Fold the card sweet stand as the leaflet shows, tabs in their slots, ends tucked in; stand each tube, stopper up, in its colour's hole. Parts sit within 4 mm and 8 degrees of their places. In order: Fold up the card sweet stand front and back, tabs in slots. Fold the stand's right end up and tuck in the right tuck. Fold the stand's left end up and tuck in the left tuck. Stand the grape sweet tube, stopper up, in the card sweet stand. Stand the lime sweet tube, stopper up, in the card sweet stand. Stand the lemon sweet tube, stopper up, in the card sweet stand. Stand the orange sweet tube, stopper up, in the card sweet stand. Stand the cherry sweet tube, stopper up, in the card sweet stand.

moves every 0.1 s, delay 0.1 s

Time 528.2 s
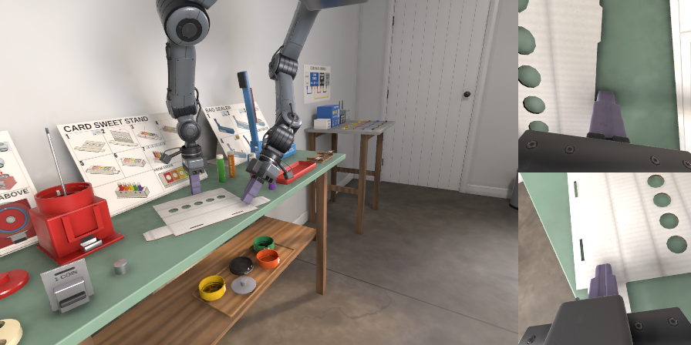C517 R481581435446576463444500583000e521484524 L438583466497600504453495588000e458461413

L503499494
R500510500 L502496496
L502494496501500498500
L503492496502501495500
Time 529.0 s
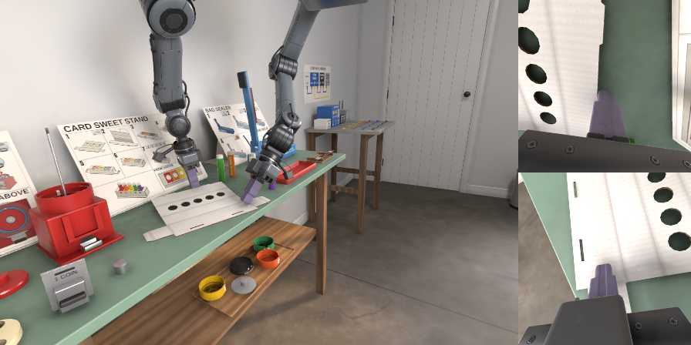C517 R481581435446576463444500583000e521484524 L438576464512598514453494588000e452458405

L507485492505493489500
L507486490501487495500
L508486489492489499500
L509486488485494500500
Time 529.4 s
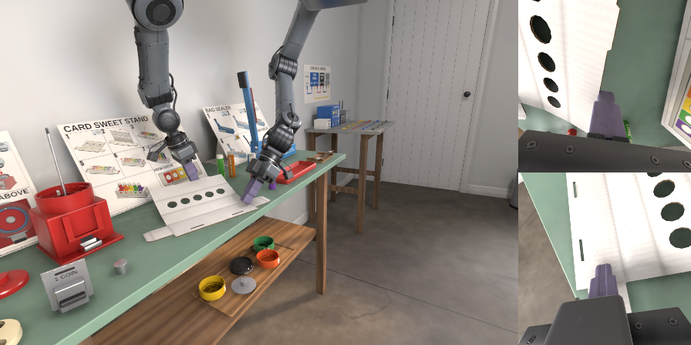C517 R481581434446576463444501583000e521484524 L439570461521596521442495581000e449456395

L511485489482498499500
L512485485480500499500
L514486484479501498500
L515486482480503498500
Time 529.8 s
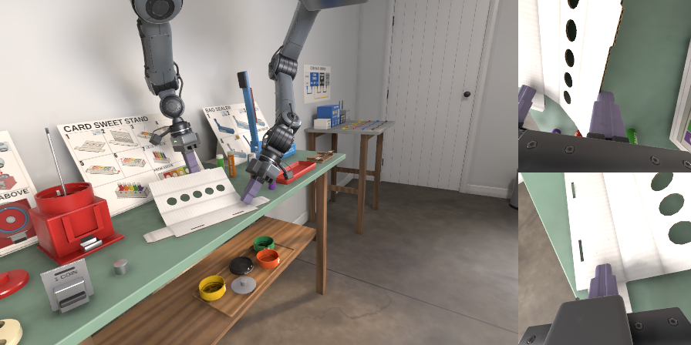C517 R481581434446576463444501583000e521484524 L442563457520598495439516578000e448451402

L518486480482506497500e504489531
L521485477483509496500e503485526
L522481472488506496500e492479507
L523479469492502496500e485475490
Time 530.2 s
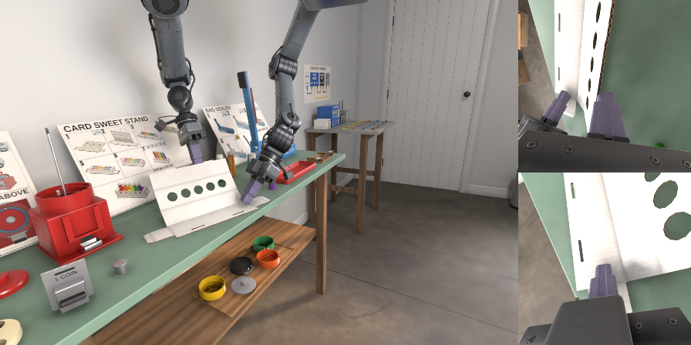C517 R481581434446576463444501583000e521484524 L448556449520593470448536577000e449446415

L516486477e489483491
L507495491498500498500
hold
R501510502
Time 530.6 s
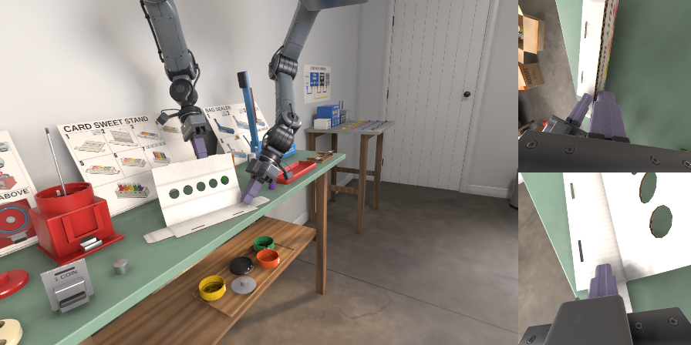C517 R481581434446576463444501583000e521484524 L453551442523591465449542575000e445439412

L500500500500500500540
L496502503500498500540
L493505505500496499540
L497505500500497500540
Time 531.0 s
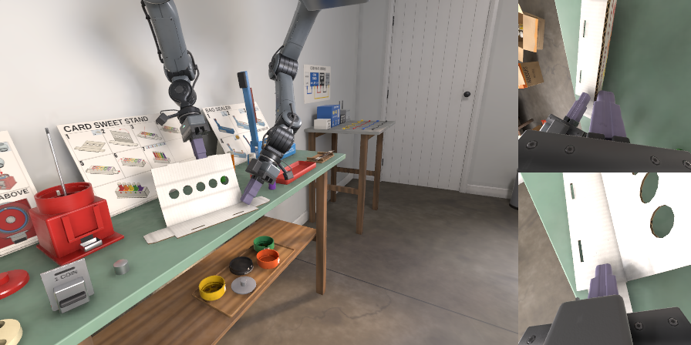C517 R481581434446576463444501583000e521484524 L452551443524591466448542574000e445439413

L503503492499499500540
L507504489499500500540
L508505489500500500540
L510505487500500500540
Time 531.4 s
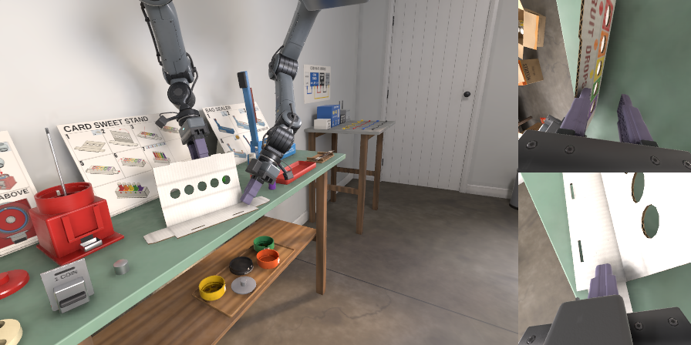C517 R481581434446576463444501583000e521484524 L453553441525591466446542573046e445441412

L511504486500500500540
L509500488504501503527
L508495489507501506500
L511496484509500507500
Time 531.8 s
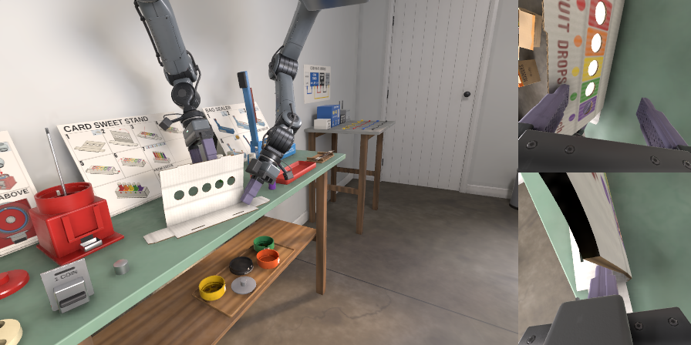C517 R481581434446576463444501583000e521484524 L456553436522593470446537575094e443441404

L516502478510500506500
L517506477511500507500
L516509480511500509500
L515512482511500509500
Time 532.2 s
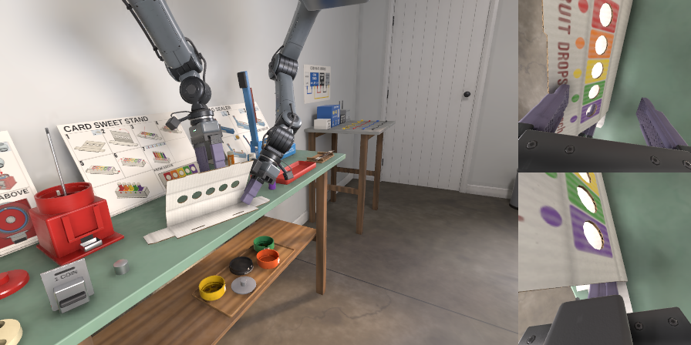C517 R481581434446576463444500583000e521484524 L462554428511598485442518579094e440439386

L514516484511500508500
L512518487511500507500e514516459
L510520490510500506500e518520459
L507521492508500505500e518519468
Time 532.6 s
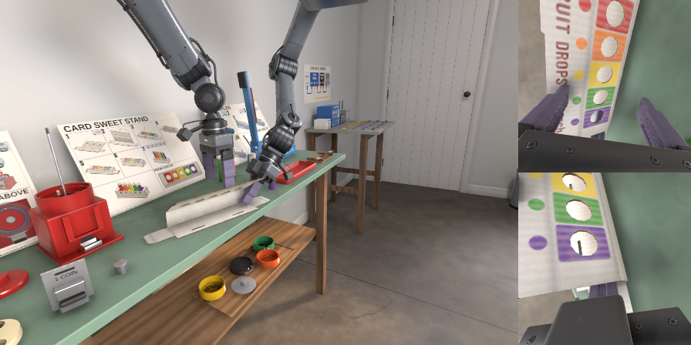C517 R481581434445575463444500583000e521484524 L467561421499600501441498581094e443443369

L505521495506500504500e515516479
L503518498505500504500e512513486
R501510502502500498500 L502514499504500503500e510510489
L501509499
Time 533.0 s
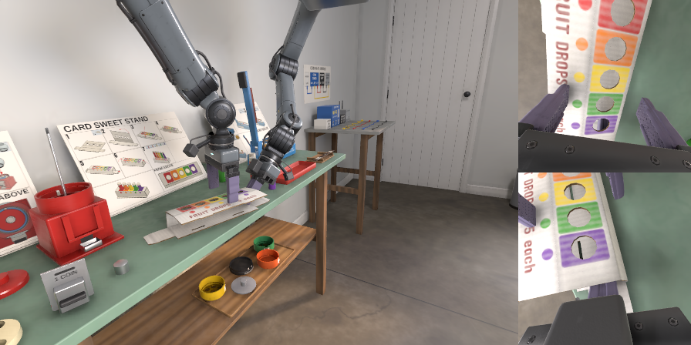C517 R481581434445574462444501583000e521484524 L468568419492599510442488581094e449449358

hold
hold
hold
L501506499502499501500
L500508499502498502500
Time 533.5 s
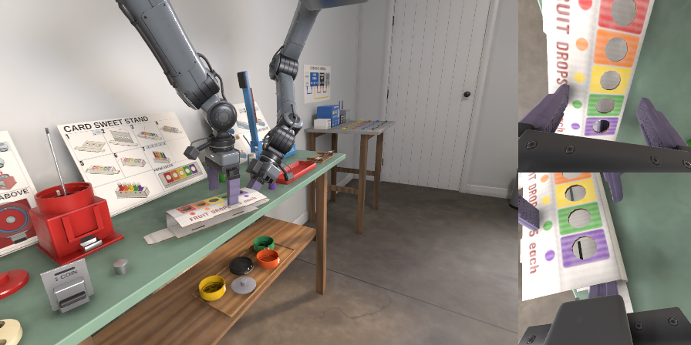C517 R481581434445574462445501583000e521484524 L468568419492599510442487580093e450450357

L499511500500498500500
L498513501499499498500
L497514503497500498500
L497513504497500498500
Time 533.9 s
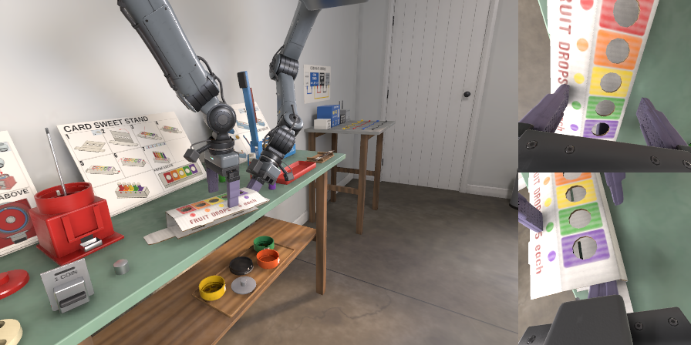C517 R481581434444574462445501583000e522484524 L468570419494599509440489579094e450451358

L497510503499500499500
hold
hold
L498505502502500502476
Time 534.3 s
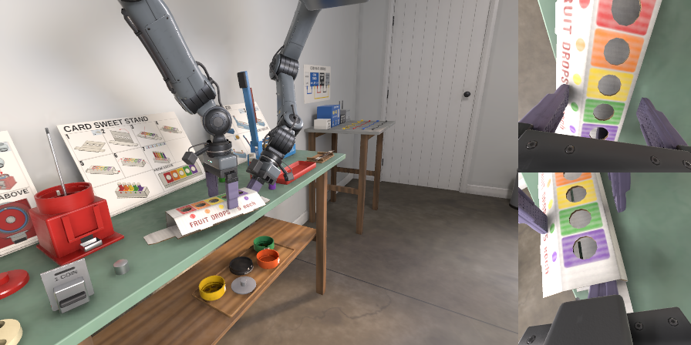C517 R481581434444574462444501583000e522484524 L467573420497600504440495580094e450453363

hold
hold
hold
hold
hold
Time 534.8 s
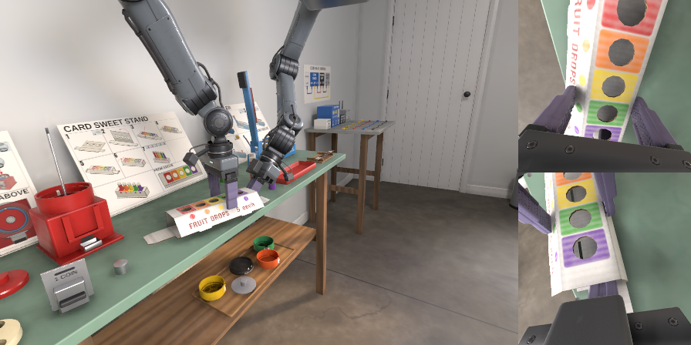C517 R481580434444574461444502583000e521484524 L468573419497600504440495580075e450453362

L496503505501500501500
L495504506497500498500
L493505508494500495500
L492505509492500493505
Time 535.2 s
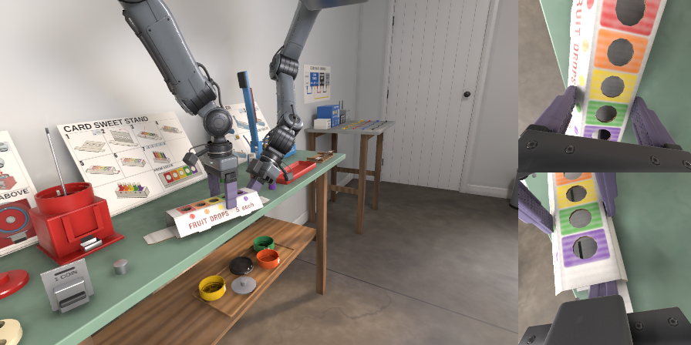C517 R481580434444574461444502583000e522484524 L468573419499600502440498580075e450454364

L493504508492500494500
L494504506495500497500
L496503504
L497502503
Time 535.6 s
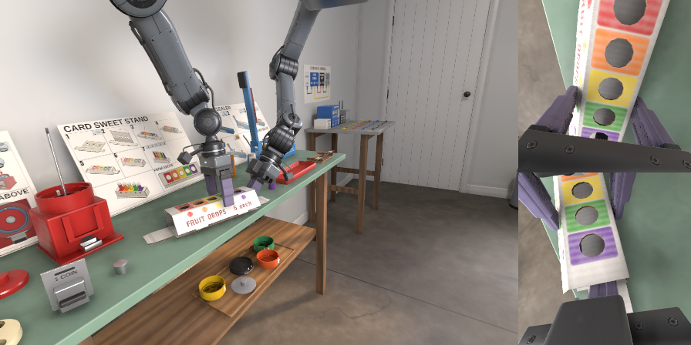C517 R481581434445574462445502583000e521484524 L466574421508599490441513580073e449456374

hold
hold
hold
L497501504500500500504
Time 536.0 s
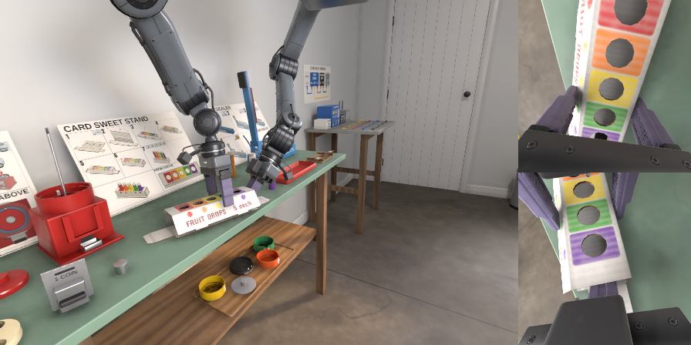C517 R481581434445575463445501583000e521484524 L466574421508599490441513580073e449456374

L496501505
R502510502501500500500 L496501506
R502510502500500502500e500502494 L496501506
R502510502500499502500 L496501505
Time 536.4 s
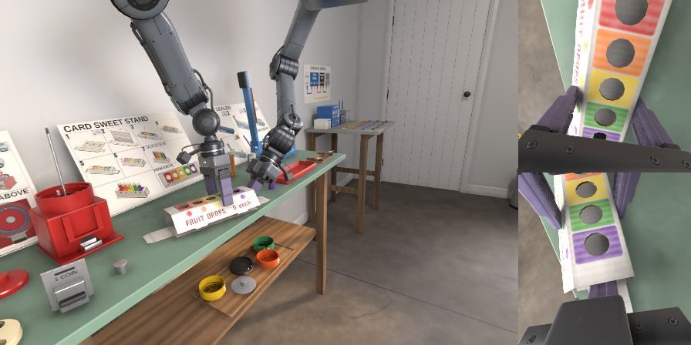C517 R481580434444573462445501584000e522484524 L466574422508599489441514579072e449456375

R501510502500499502500 L498500503501500501504
hold
L499500502501500501504
hold
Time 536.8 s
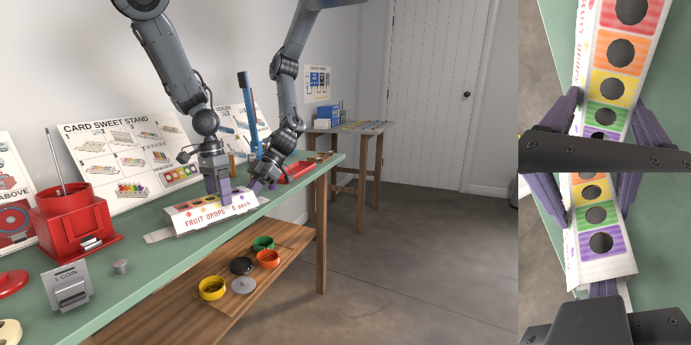C517 R481580434441570460444501583000e521485523 L465575423508599489441514580069e449456376

R501510502501500499500
hold
hold
R501511502503500497500 L499500501501500501510
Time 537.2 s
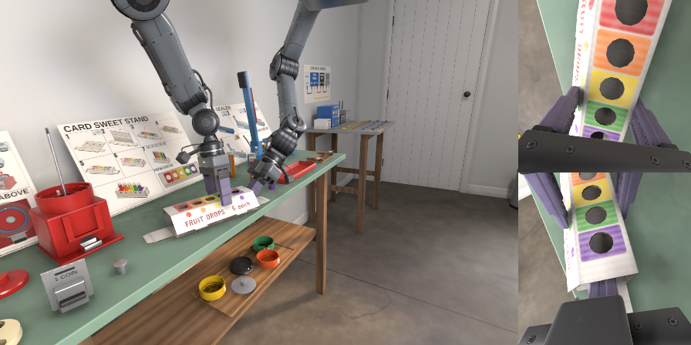C517 R481580434441570460445501583000e522485523 L465575423508599489441514580069e449456376

R501511502505500495500
R501511502506499494500 L500501500
R501511502505499494500 L501501499
R501511502505500494500 L502503498
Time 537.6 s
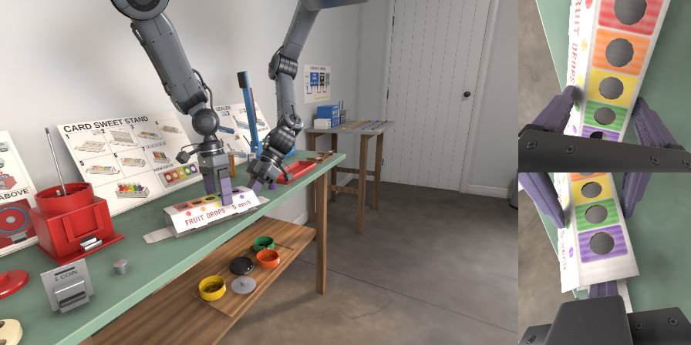C517 R481580434444574462444500583000e521484524 L465574423508599489441513580079e449456376

R501511502505500494500 L502504498501501501491
hold
hold
hold
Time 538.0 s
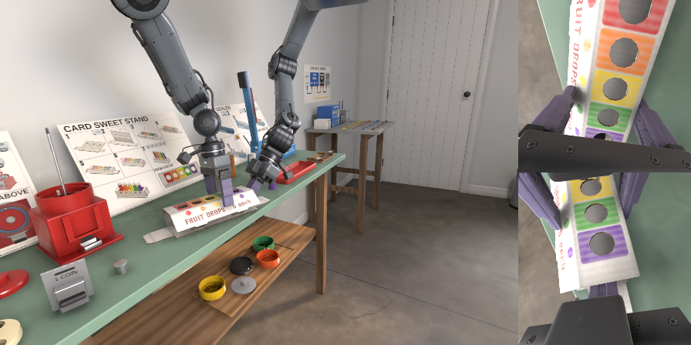C517 R481581434446576463444501583000e520484524 L466575423507599490442513580075e449456375

hold
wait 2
L499501500502500501490
L498501500503500502500
L498501501503500502500
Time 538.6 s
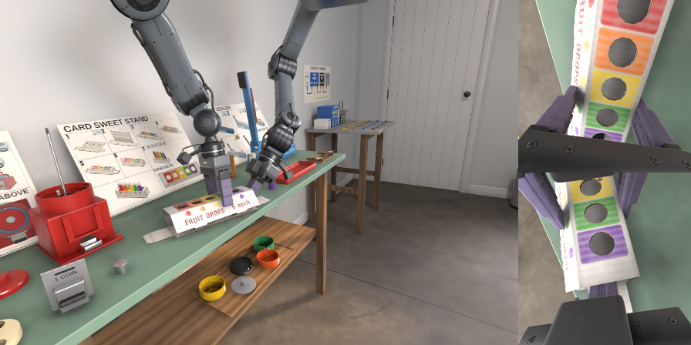C517 R481581434446576464444500583000e520484524 L466575423507599490442512580073e449456375

hold
L499500499501500501490
L500500499501500501490
R501510502503500497500 L500500498501500501490
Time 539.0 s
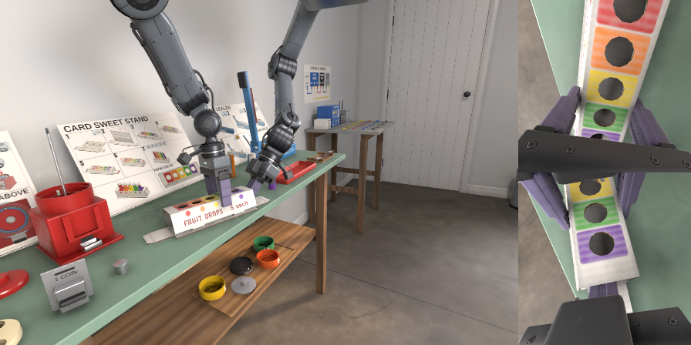C517 R481581434446576464444500583000e520484524 L465575423506600492441510580066e449456374

L501500498501500500490
L501500497500500500490
L501500497500500500490
L501500498501500501490
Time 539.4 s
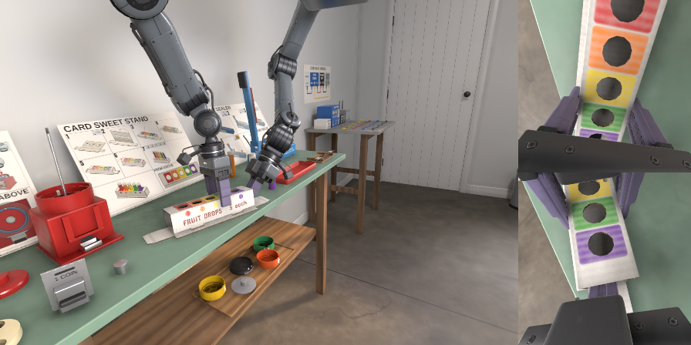C517 R481581434446577464445500583000e520484524 L465575423506600492441509580062e449456374

hold
hold
R502510503500500499500 L501500497
R502510503498500501500 L502500497
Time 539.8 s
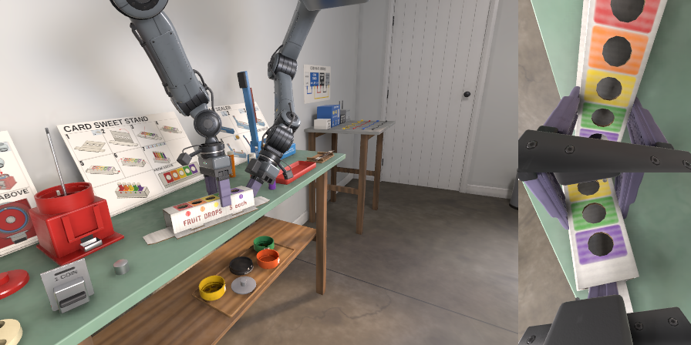C517 R481581434447577465445500583000e520484524 L465575423505600493441509580062e449456374

R502510502498500503500 L503500496
R502510502499500503500 L503500496501500501500
R501510502500500501500
hold
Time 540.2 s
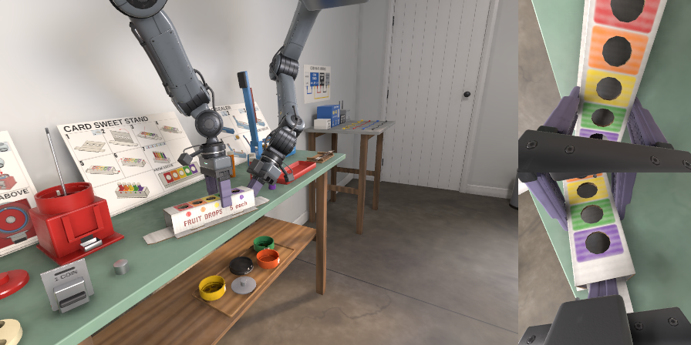C517 R481580434442571461445501583000e522485523 L465575423504600494440507580062e449456372

hold
L502500497502501501500
L502501496503500503500
L503501496504500503500
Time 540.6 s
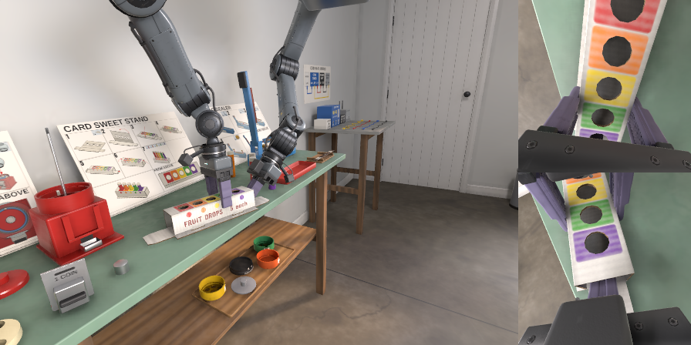C517 R481580434442571460445501583000e522485523 L466575423503600496440505580062e449456371

L502501497504501503500
hold
hold
L501501499
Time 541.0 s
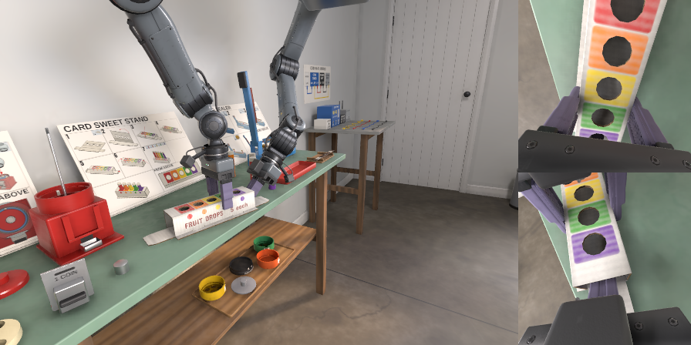C517 R481580434442571460445501583000e522485523 L466576422500600500439500579062e450456367

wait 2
R501505501501500499500 L500500499501501501500
R501500501 L500500500500500500500
R503498503502500497500
R506498505505500494500e494495507
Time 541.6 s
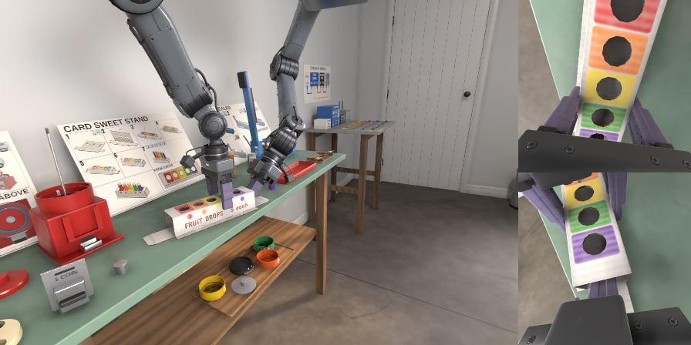C517 R481580434442571461445501583000e522485524 L466576422500600499439501579062e450456368

R508499507508500490500e493494507
R509499507509500489500e496495507
R506500505506500493500
R503501502
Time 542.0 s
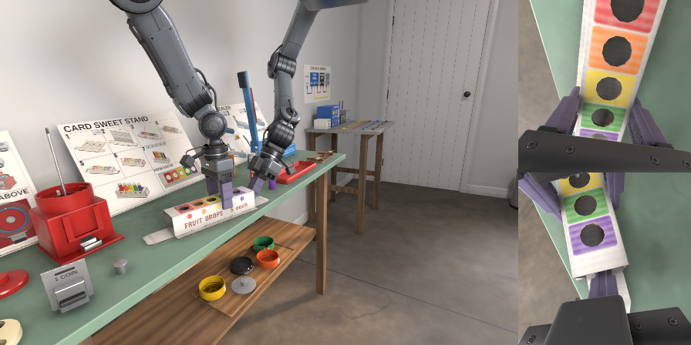C517 R484579437452582468445500583000e520483527 L466575422500600500439500579062e450456368

hold
hold
R500500500500500500522 L500500500500500500516
hold
hold
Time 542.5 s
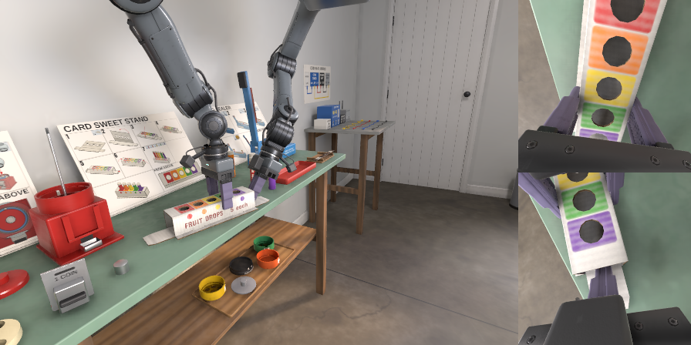C517 R485580437453583470445499583000e520483527 L466576422500600499439501579062e450456368

hold
hold
hold
R500500500500500499500 L499501499
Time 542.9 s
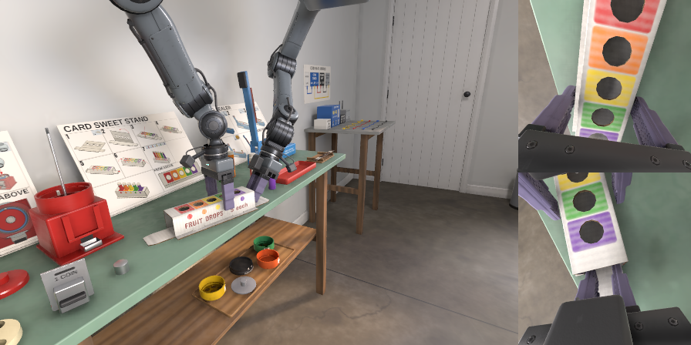C517 R485580437453583470445499583022e520483527 L466576422500600499439501579078e450456368

R501500501502499497500 L493501494
R503499502504498494500 L487501489
R503497502506497491500 L484501486e497492493
R505496503508497489500 L483502486
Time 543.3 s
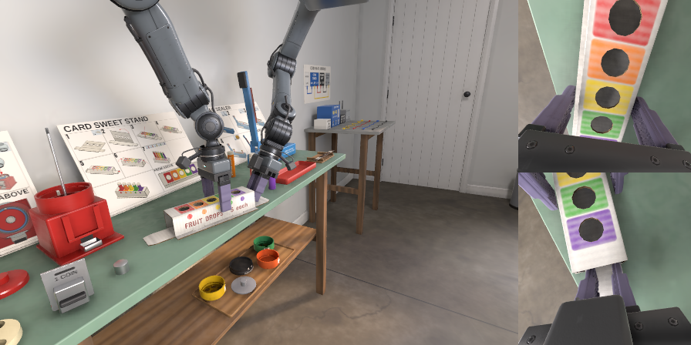C517 R486579438458586472444499583022e520482528 L463576420500600499439501579078e450455366

R505495504507499488500 L482502486
R506495503505502489500 L484502486
R505496504501509493500 L486501488
R504498503497514496500 L487501489
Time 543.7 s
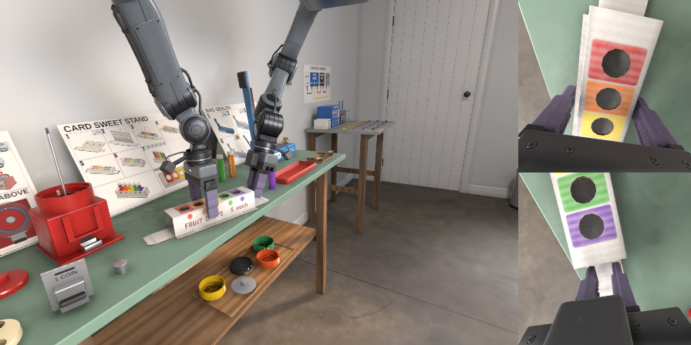C517 R488577439473594480443501582022e522483527 L455577414500600499439501579078e449452363

R503499503496516497500e511504504 L493501494
R502498502495517498500
R503497502495517498500 L500500500
R504497502495517498500
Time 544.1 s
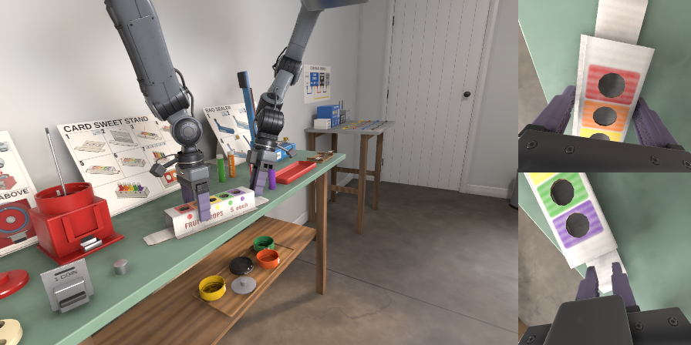C517 R489576440473594480463509593022e527485529 L452577411500600499439501579078e449451361

R504498502495517498500
R503498502495517498500
R503498503495517498500e511502503
R503498503495517499500
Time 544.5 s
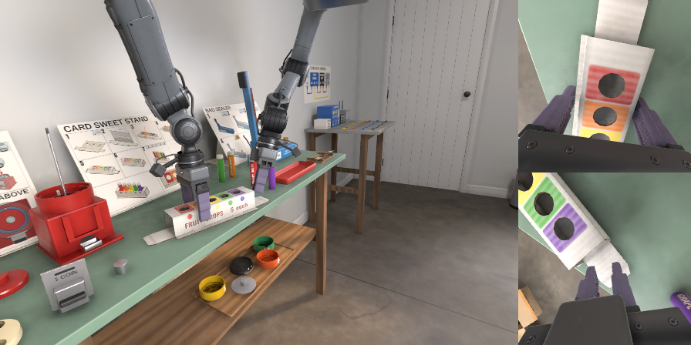C517 R491575441471594480489517598022e534487530 L452577411500600499439501579078e449451361

R503497502495516499500
R504497502495516498500
R503498503495517498500
R503498502495517498500
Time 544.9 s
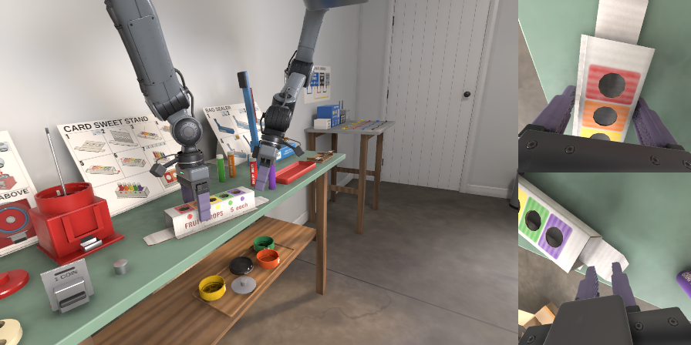C517 R492574442469593481515525596022e539488531 L452577411500600499439501579078e449451361

R503498502495516498500
R503498502496516498500e509501500
R503498503496517498500
R503497502495517498500
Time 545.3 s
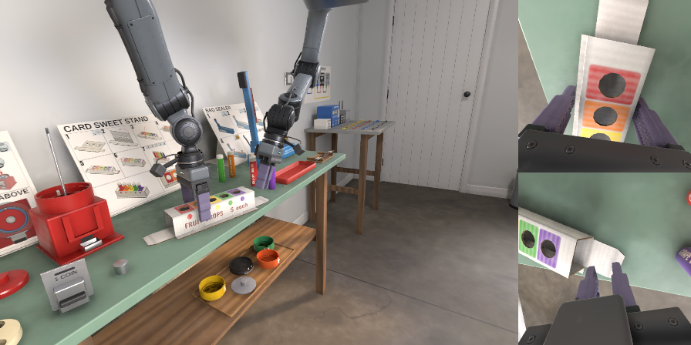C517 R494573443467593482539531587022e545489531 L452577411500600499439501579078e449451361

R504498503495517498500
R503498503495516499500
R503498503495515499500
R503500502496514498500e507501498
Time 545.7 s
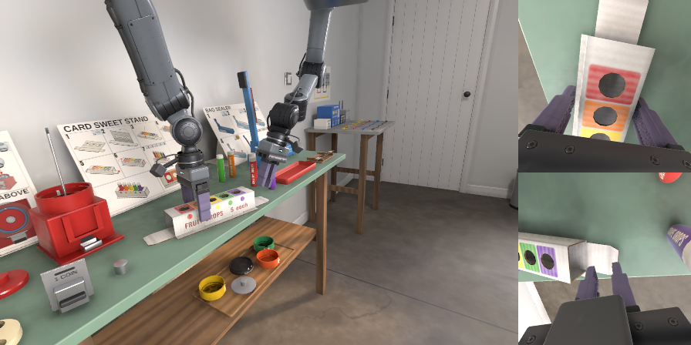C517 R495572444465592484559535573022e551490530 L452577411500600499439501579078e449451361

R502506501497511498500
R500510501498508499500
R501507501499504500500
hold
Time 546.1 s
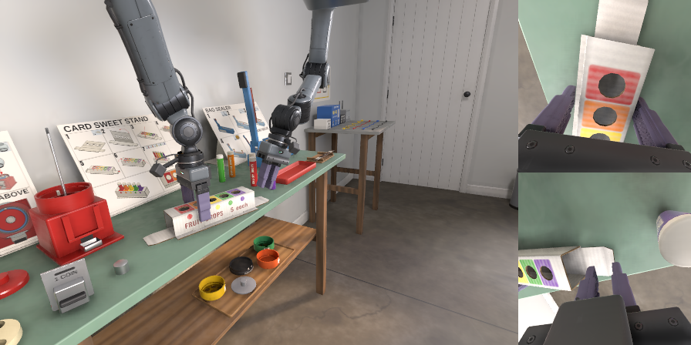C517 R496574445465592485573537558022e553491528 L452577411500600499439501579078e449451361

hold
hold
R500502500 L499500500501500500460
R500505500 L499500501501500500460
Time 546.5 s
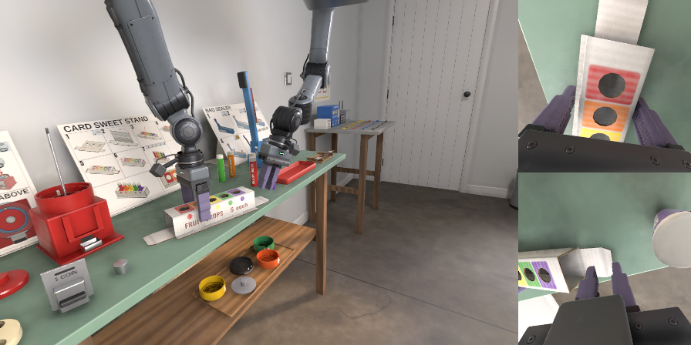C517 R496574445464592485573538557022e554491528 L452577411500600500439500579078e449451361

R500506499 L499500500500500500460
R500506500
R500506500 L500500500
R499506500 L500500500500500500460
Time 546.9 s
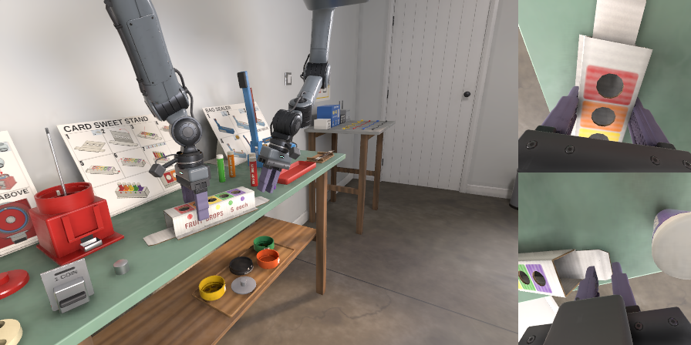C517 R496577445464592485573537557022e554491527 L451577411500600500439500579063e449451361

R499506499 L500499500501500499490
R499506499 L500497500502500498490
R499505498 L500497500501500498490
R498504499
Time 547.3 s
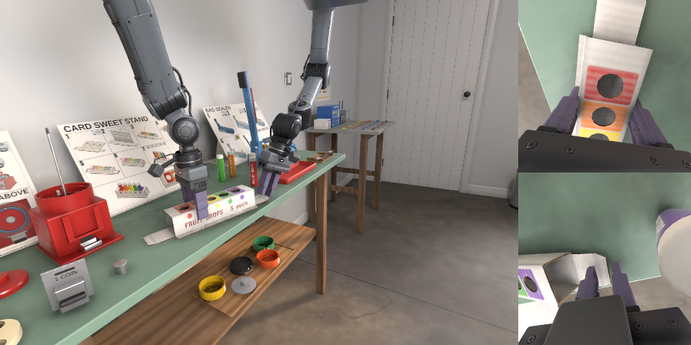C517 R496580445464592485573538557022e554492526 L451576411502600502439500579062e449450360

R498502499
R498501498
R496499496499500502500
R494496496497500503500
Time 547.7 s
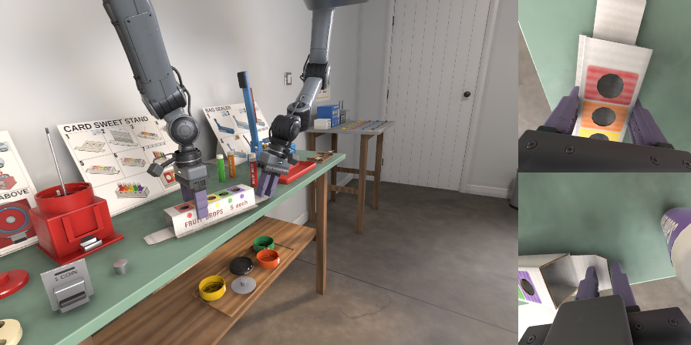C517 R495581444464592485573538557022e553492524 L451576411502600502439500579062e449450360

R496493497496500505500 L500503500499500501500
R497490498495501506500 L502506501499500502500
R496490497497500504500e497498506 L503505501499500502500
R496491496e495499503
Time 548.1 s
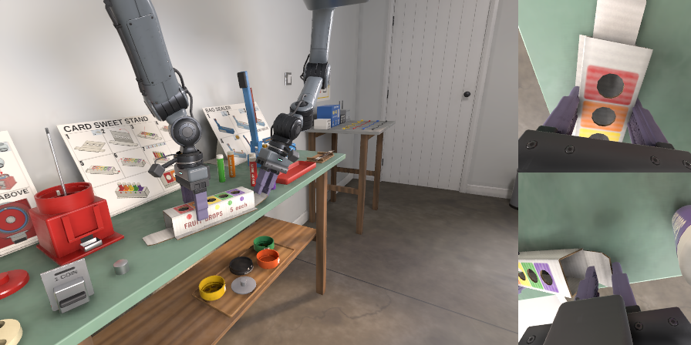C517 R493577443457588480570546554022e554491526 L451577411500600500439499579062e449451360

R495492497
R497495498
R499498499
R500499500
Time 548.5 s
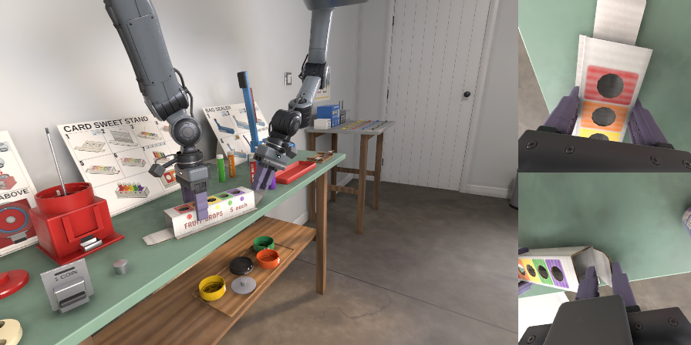C517 R491575442457588480570547554022e552491527 L451577411500600500439499579062e449451360

hold
hold
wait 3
R502500501
hold
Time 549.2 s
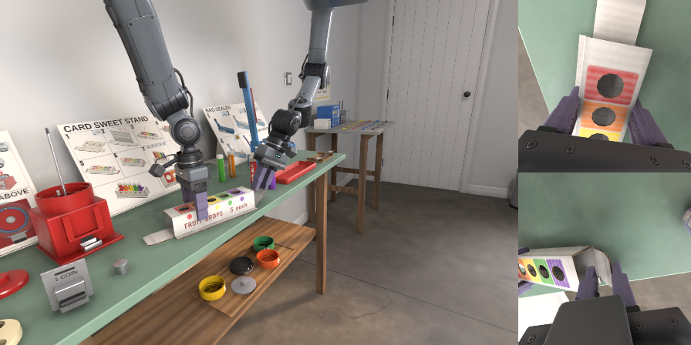C517 R491574442457588480570547554022e552491527 L451577411500600500439499579062e449451360

hold
hold
R500500500500500500478
hold
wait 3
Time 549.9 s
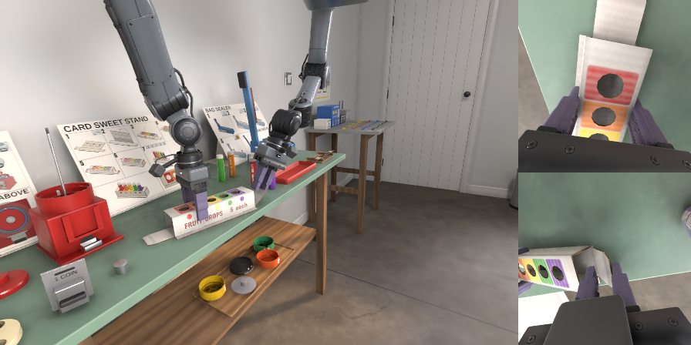C517 R491574442457588480570547554022e552491527 L451577411500600500439499579062e449451360

hold
hold
hold
R501501501501500498500
R502502501505500494500
